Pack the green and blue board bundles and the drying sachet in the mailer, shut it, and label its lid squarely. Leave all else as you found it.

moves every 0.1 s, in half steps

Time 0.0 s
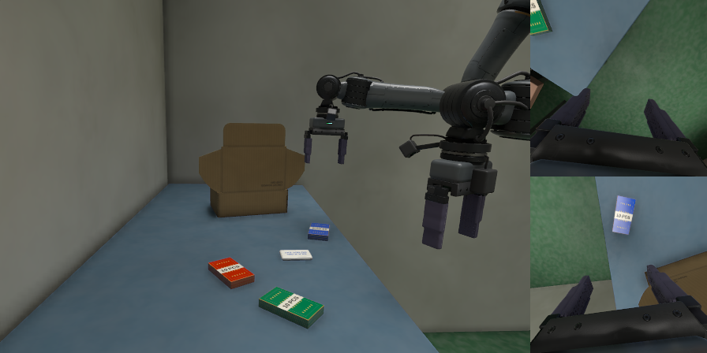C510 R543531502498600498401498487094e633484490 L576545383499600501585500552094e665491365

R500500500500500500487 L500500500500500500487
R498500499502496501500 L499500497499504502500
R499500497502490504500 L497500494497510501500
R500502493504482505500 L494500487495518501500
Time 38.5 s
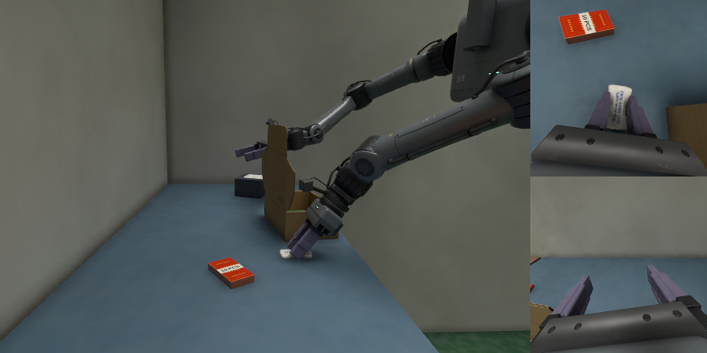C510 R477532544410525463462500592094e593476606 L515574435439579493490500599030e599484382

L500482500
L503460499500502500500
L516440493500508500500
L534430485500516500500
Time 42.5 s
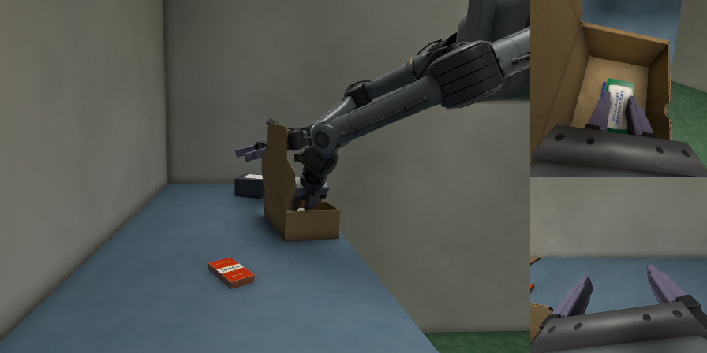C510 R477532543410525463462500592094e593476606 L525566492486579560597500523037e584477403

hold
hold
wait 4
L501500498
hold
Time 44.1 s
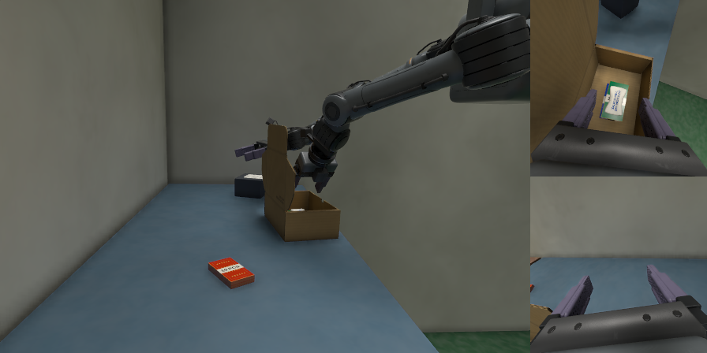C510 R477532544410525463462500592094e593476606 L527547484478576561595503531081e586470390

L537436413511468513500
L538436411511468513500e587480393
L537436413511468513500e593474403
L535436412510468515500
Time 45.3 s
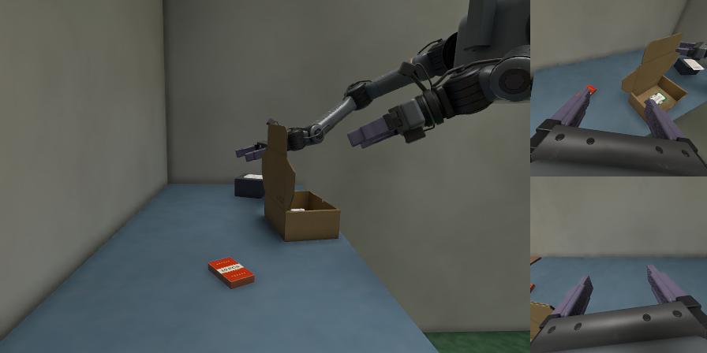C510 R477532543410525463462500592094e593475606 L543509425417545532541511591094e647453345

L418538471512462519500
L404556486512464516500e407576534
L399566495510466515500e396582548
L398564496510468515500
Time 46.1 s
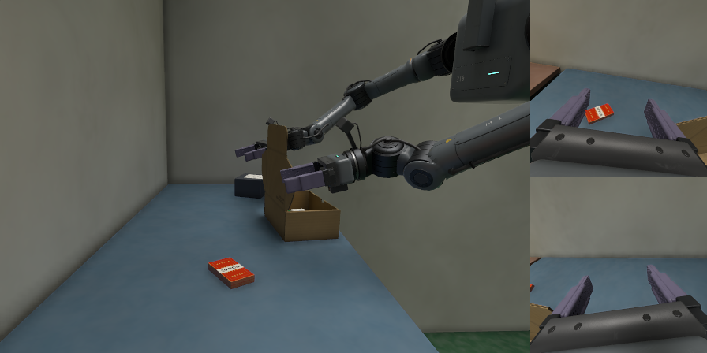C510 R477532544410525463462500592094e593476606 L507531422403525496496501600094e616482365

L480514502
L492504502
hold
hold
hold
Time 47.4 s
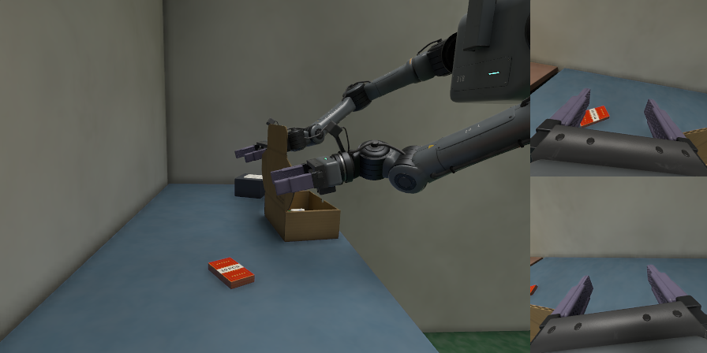C510 R477532537410525463462500592094e591477603 L503532426403524494494500600094e612486371

R515500497 L510500510
R523500500 L521502512
R529500498 L526502515
R534500497 L528502519
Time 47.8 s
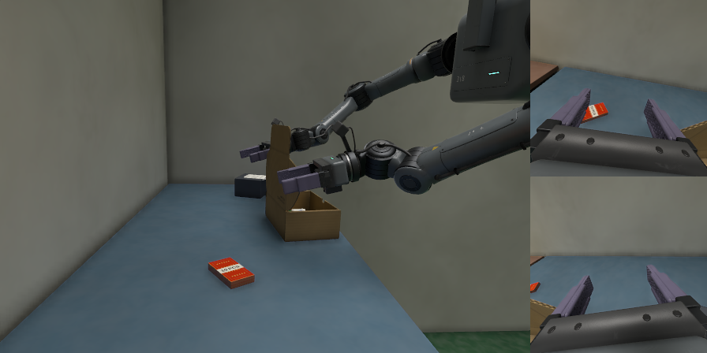C510 R482532538410525463462499593093e593476606 L507532428403524494494500600093e612487371

R537500492 L531500522
R540500484 L530500531
R540500475 L526500538
R536500470 L517500542
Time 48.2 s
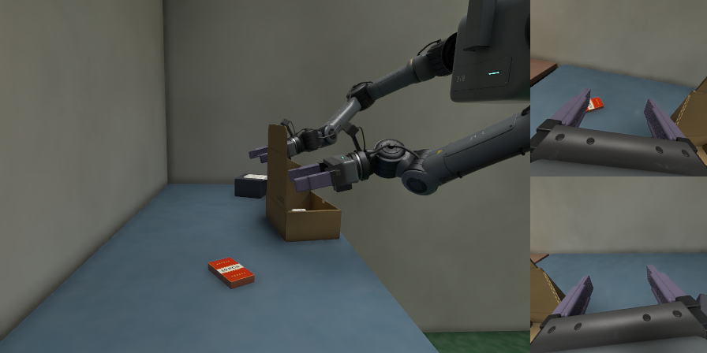C510 R491532535411525463461500592094e597476609 L514532435403525495495500600094e613489372

R531500467 L510500543e480514527
R524500463 L504498541
R517500463 L498498540
R506504469 L492502530
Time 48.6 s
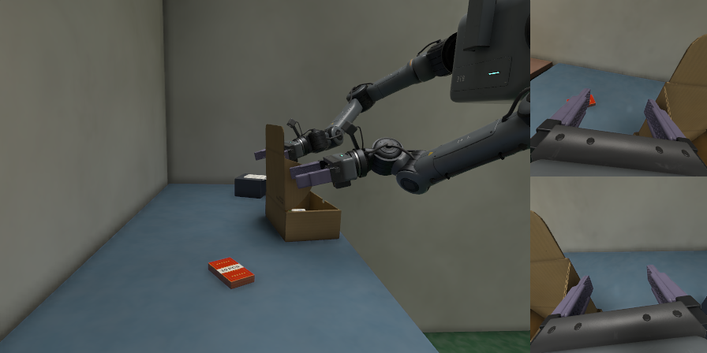C510 R495532528411525463462500592094e596478608 L515532442403524495494500600094e609492378

R498504476499498502500 L487504518500502500500
R497502482 L489502512
R504502486 L497502512
R515502495502500497500 L511502513499500497500
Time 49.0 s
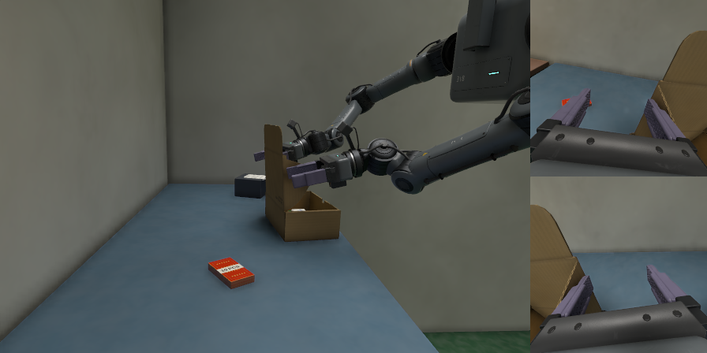C510 R495533525411524462461500592093e595480606 L513532445403524495495500600093e608493380

R528504500504500493500 L524504514500500493500
R539508504506498490500e509480521 L538508515500500488500
R547512506505498487500 L546512517501502487500
R550516506506498485500 L546516517499504486500
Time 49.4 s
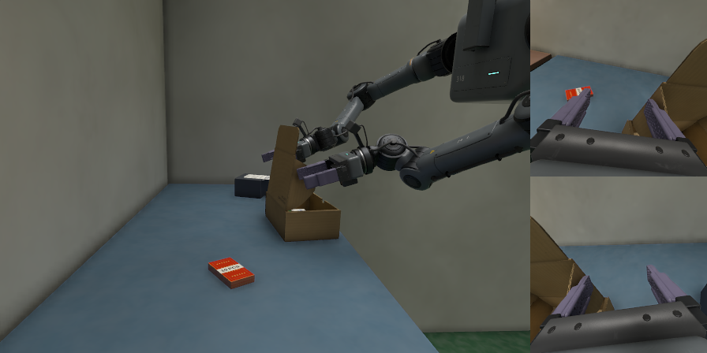C510 R503534527413532464462500592093e598476610 L521533447405532495495499600093e609493379

R548520505508496486500 L546518517500504484500
R546522504507496488500 L544522516500502484500
R545526505507496488500 L543526518499504486500
R544532504508494486500 L541530517499504486500
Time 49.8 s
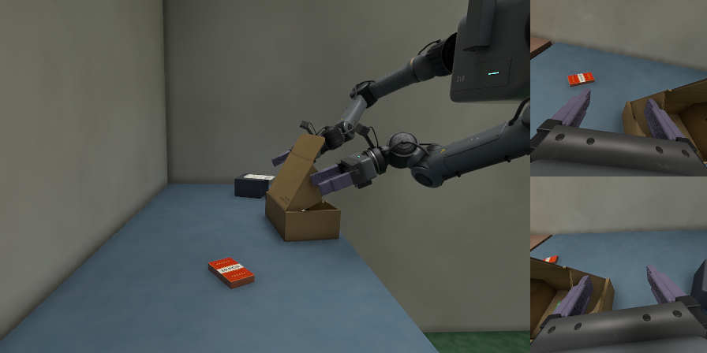C510 R511538528416540464461500592093e601474614 L529537449409540496495499600093e611494378

R540534502506494485500 L538534515500504484500
R536536502506496485500 L531536514500504484500
R533540503508496486500 L529538514499506486500
R530542501507494488500 L525540512499506486500
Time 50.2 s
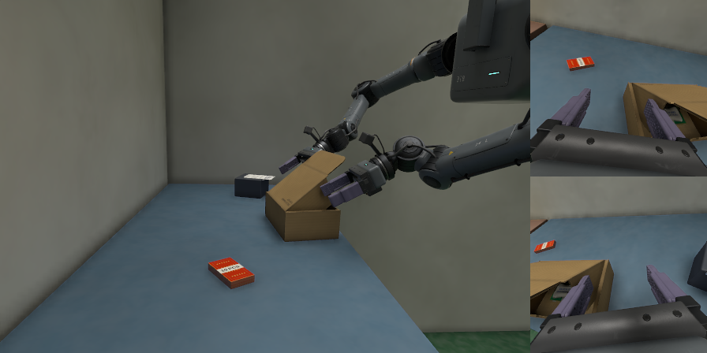C510 R518546530421551465459500591093e603474616 L537546451414551498498500600093e614496377

R525542501507494488500 L522540510499506486500
R518536497506496490500 L516532509500504488500
R514528496505496491500 L509524508501502491500
L505514507
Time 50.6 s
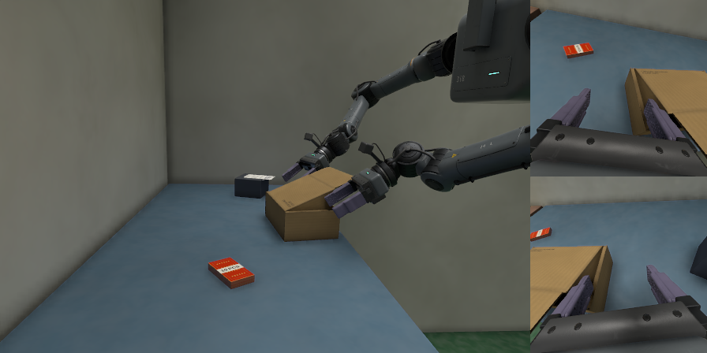C510 R521552531425556465457500590093e603474616 L539552451418557499499500600093e617497375

R505508496
L501502505501502498500
R505504496501498498500 L501500505
hold
R504502498 L502500504
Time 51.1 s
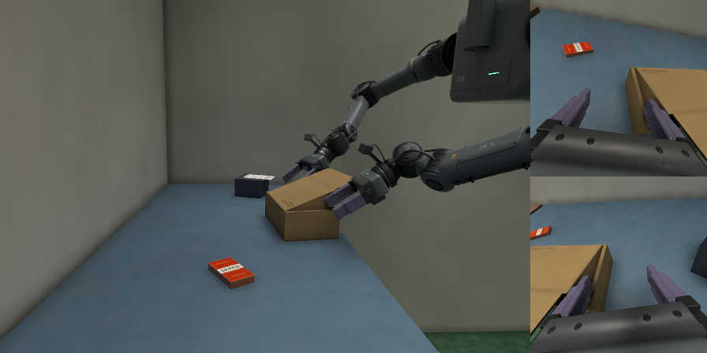C510 R521552531426557465457500590093e603474616 L539552451418557499499500600093e617497375

R500500512 L506496490
R494492527501498498460 L508494474501504498500
R483468525500500493460 L503494474499512497500
R474440513496500486460e495452516 L496492484496524495500
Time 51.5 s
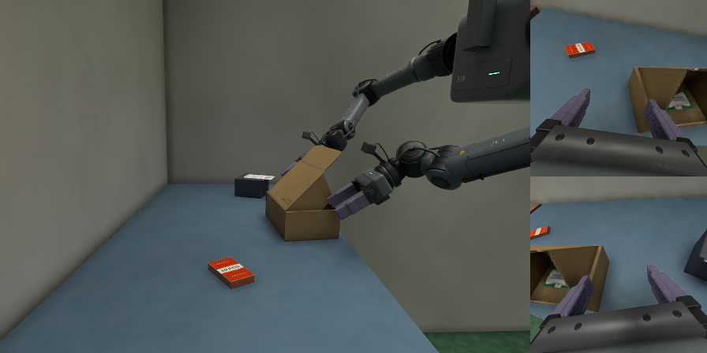C510 R521551534427558464456500590094e605471618 L540551448418558501502500600094e621494370

R467412502495500481500 L488488493495536493500
R464396498494500478460 L487486499493544492500
R464392495493500475460 L488492505491554488500
R464390495494500474460 L486498513490560485500
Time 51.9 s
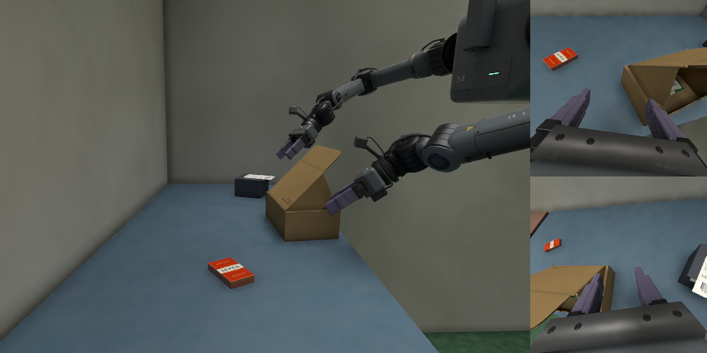C510 R513528534437567461457513590054e601459619 L538549447427564525536505593094e624484362

R465388489493500473460 L483504518488562484500e463458497
R474398473491502472460 L484506523488562484500e451466509
R505436440494502471460 L485506526490562485500e445474519
R536480405494500471500e444480445 L486508524490562485500
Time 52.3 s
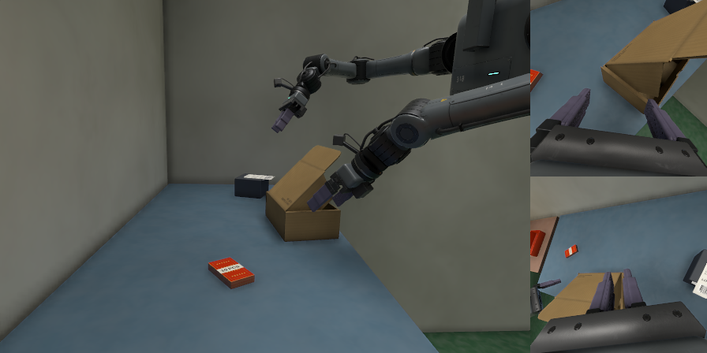C510 R507508530450575457462525589020e592450613 L535550452448573545571506571094e614477363

R554508390493500473500e448492442 L487508518489558487500
R558518392494500474500 L489506519491554488500
R559522393493500475500 L493504517493544489500
R558522392492500477500 L493506512495534493500
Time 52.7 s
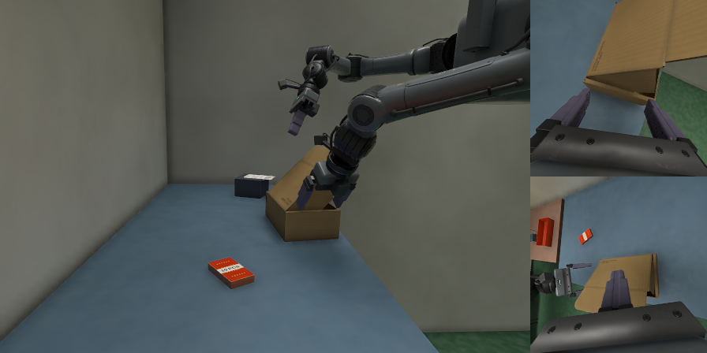C510 R519510506466581453468537587000e581450600 L532551456478580556594502534094e601473372

R555520398492500477500 L494522510496520495500
R549518411494500478500 L496536511497510498500
R536512433496500484500 L499536509
R522508457496500491500 L501530505
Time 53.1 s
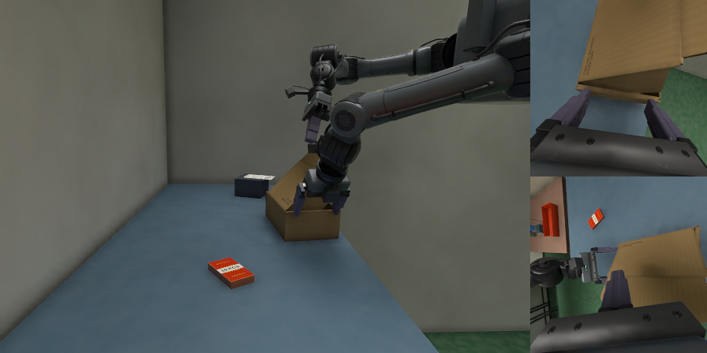C510 R530514484480583448476547585000e574454587 L531557459488582556598500521094e596474378

R512504479 L503526502
L506526501
L509526501
L510526499
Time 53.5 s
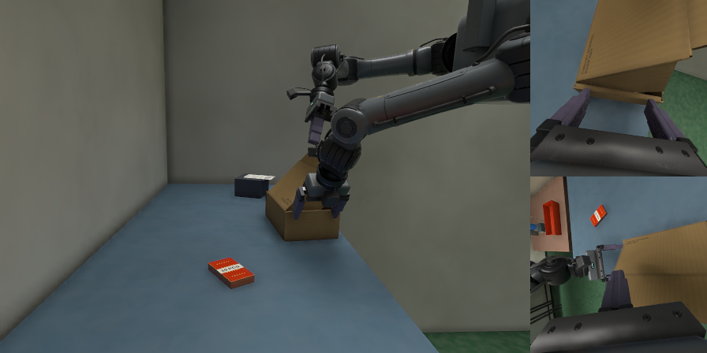C510 R531515481481583447477548584000e573454586 L531559459487581558598501521094e597476378

R503502502501500498500
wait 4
R503500502
hold
R503500502
hold
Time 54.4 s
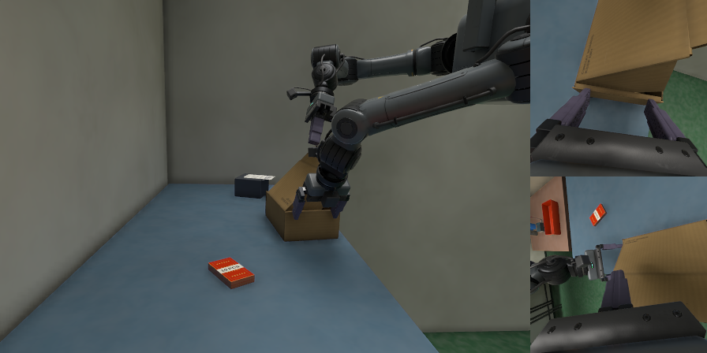C510 R531515481482583448477548585000e573454585 L531559459487580558598501521094e597476378

hold
R518512506501500498500
R533526510500500496500
R549542515501500494500
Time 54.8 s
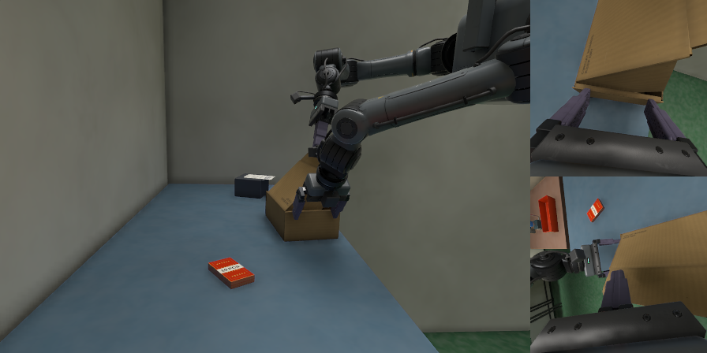C510 R536518482484584448478548585000e574456587 L531559459487580558598501521094e597476378

R559552518501500491500
R560564516502500489500e513526517
R555574513503500488500
R546578513503500488500
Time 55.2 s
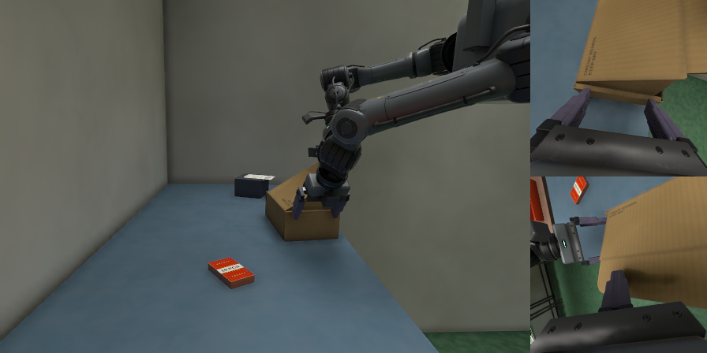C510 R548533485490585449482549585000e577462590 L531559459487580558598501521094e597476378

R540580511502500489500
R536576509501500491500
R534570508501500491500
R534564508502500492500
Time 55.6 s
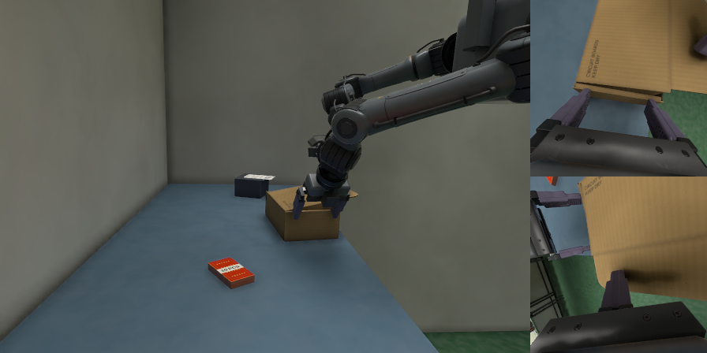C510 R555549486496586449485550586000e580471591 L531559459487580558598501521094e597476378

R535562511501500494500
R535562511500500496500
R532562509500500496500
R520562505501500494500
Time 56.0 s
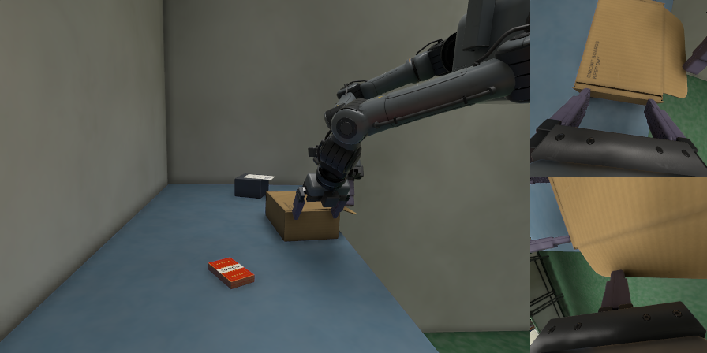C510 R560561488499586449487550585000e583478591 L531559459487580558598501521094e597476378

R513564505502500492500
R505556503e498516480
R499540502502500497500e497510482
R485506498501500498500
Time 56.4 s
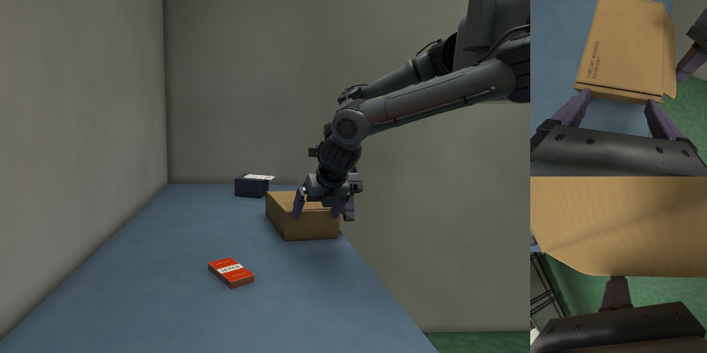C510 R561571488502587450488550586000e583482588 L531559459487580558598501521094e597476378

R479480497
R471462495503500502500
R469454494506502506500
R467454490510502506500
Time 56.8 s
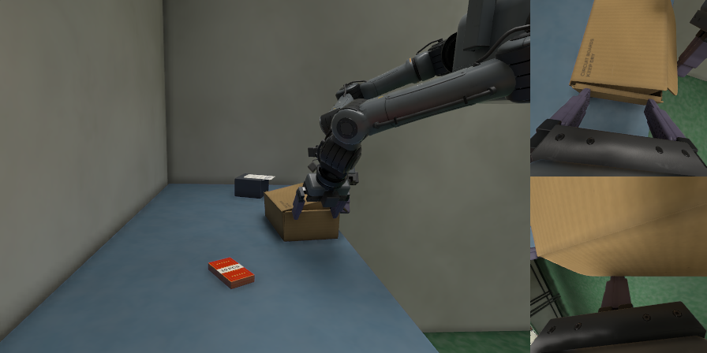C510 R557564487501588453488546588000e580478586 L530559459487580558598501521094e597476378

R469458489514502504500
R471460490512502503500
R474466489512500503500
R476474489512500503500
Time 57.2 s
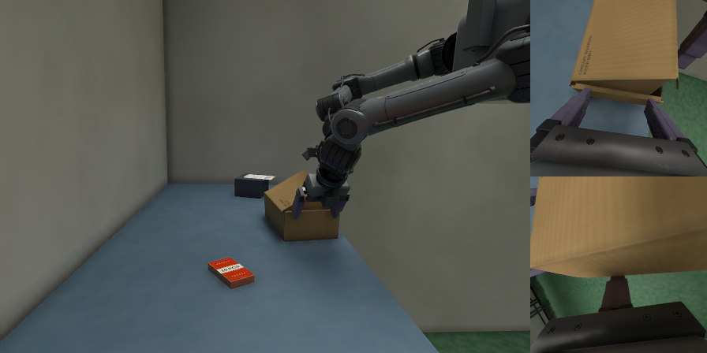C510 R551557486500593463488537592000e575473580 L530559459487580558598501521094e597476378

R476482489512500503500
R476492489513500501500
R476496489512500500500
R482500492510500499500
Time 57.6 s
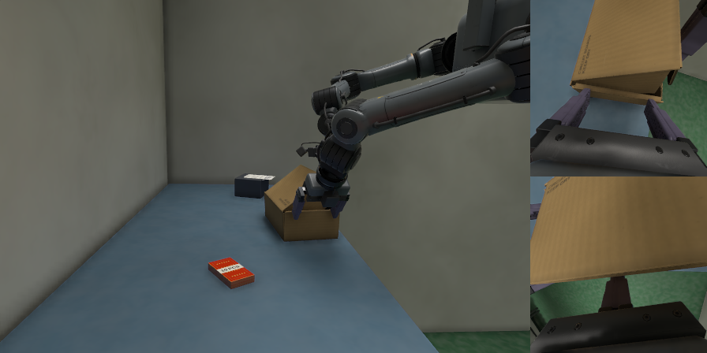C510 R546556485500596471488529595000e571469571 L530559459487580558598501521094e597476378

R487506495506500497500
R493514496
R501518498 L511524497
R504524498 L511512497
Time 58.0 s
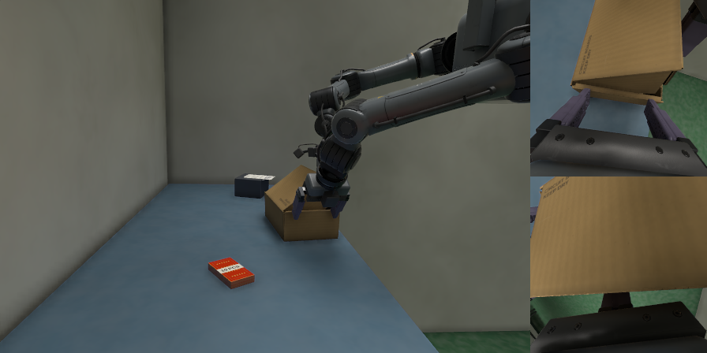C510 R545557484501597474489526596000e571469568 L530559459487580558598501521094e597475378

R505526499 L510494494
L506466490
R505526499 L489434487
L470424487
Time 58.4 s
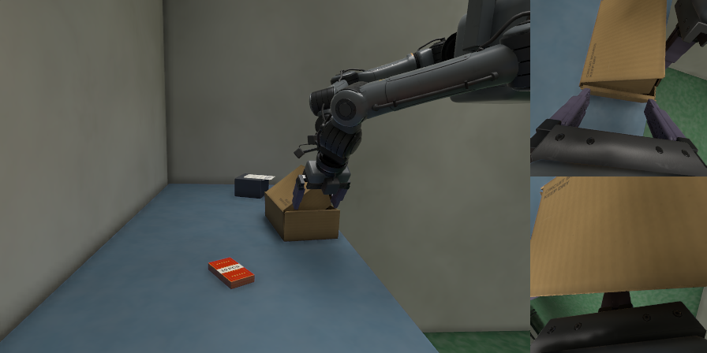C510 R545557484501596474488526596000e571469568 L530551458487582556598500521094e596472376

L453428494
L445434498
L446440506
L461464528
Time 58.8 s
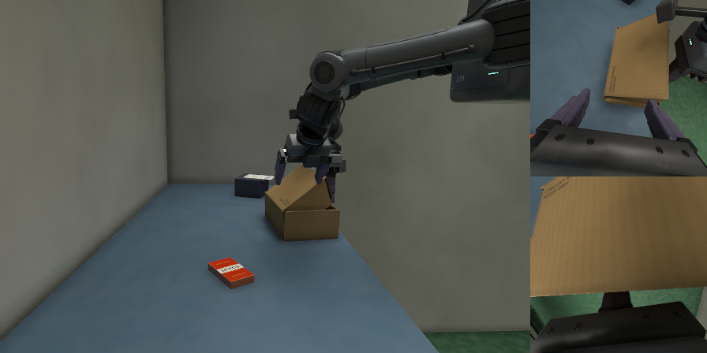C510 R545557484501596474488526596000e571469568 L519536458488582556598500521094e590464381

L475488550
L488502549
L494504531
L499504513
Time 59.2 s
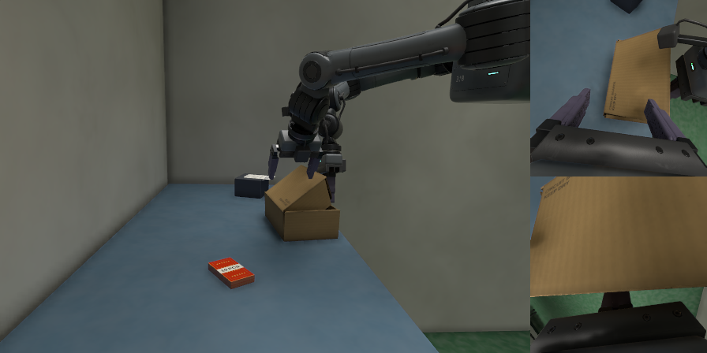C510 R545557484501596474488526596000e571469568 L515535468488582556598500521094e585463389

hold
hold
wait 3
L505502496
hold
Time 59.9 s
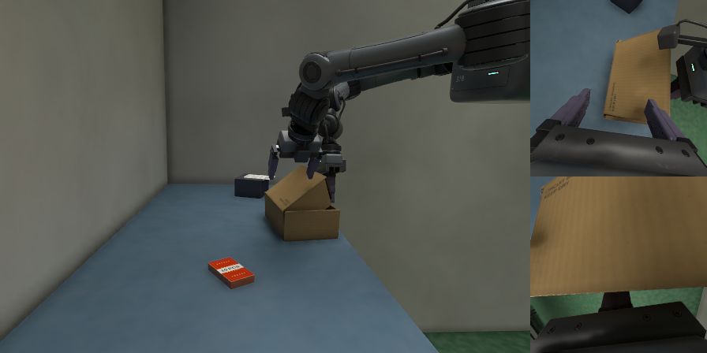C510 R545557484501596474488526596000e571469568 L515535468488582556598500521094e585464389

hold
hold
R507524500500500504500 L505512499
R506522501499500509500 L509526501
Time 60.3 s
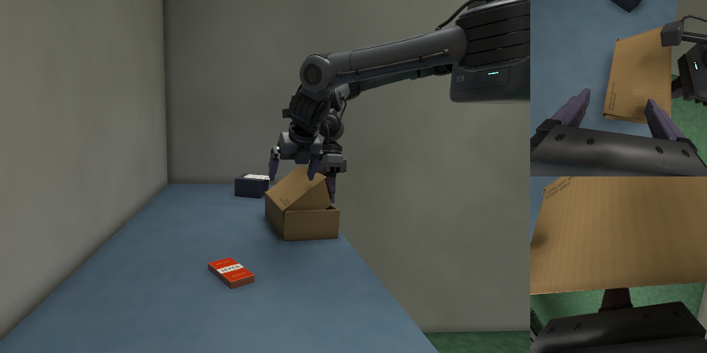C510 R545557484499596473488526596000e571469569 L515536468488582556598500521094e585464389

R507520500500500512500 L517534503
R507516500500500512500 L523536504
R507512500499500509500 L526546503
R507508500497500505500 L529556505
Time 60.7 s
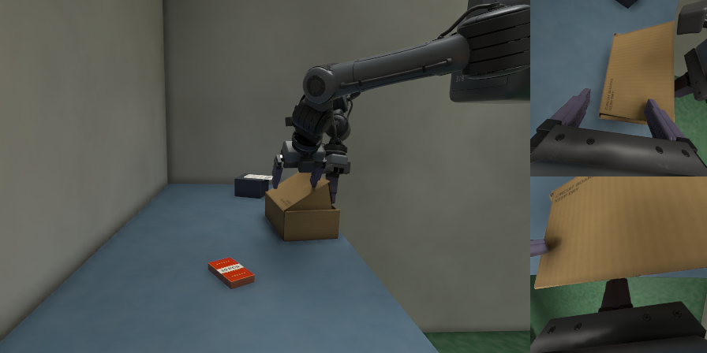C510 R545557484489596473486525596000e572470571 L518543468489582556598499521094e586467388

R509496501494500506500 L524552507
R515484502492498507500 L510532503
R525474505483496509500 L506528501
R531470514474498513536 L506532501
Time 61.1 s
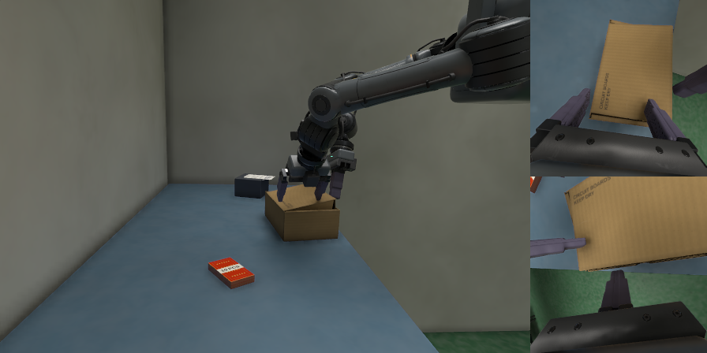C510 R549554485485593466483531593000e574470579 L521550469488582556598500521094e588471389

R525480533471510513500e545508598 L503532502
R505490551474524513500 L503530502
R484496572476536514500 L500524500
R472502585475546515500 L500518500
